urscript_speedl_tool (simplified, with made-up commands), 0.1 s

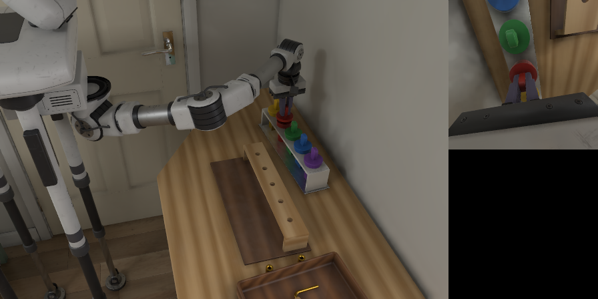R 201 810 1182, 1 100 1, -95 1 -32, 11. Camera 943, -1 64 77, 100 1 0

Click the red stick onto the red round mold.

speedl(in_tool([0.003, 0.005, 0.081, 0.00, 0.00, 0.00]), a=5)
rq_move(255)
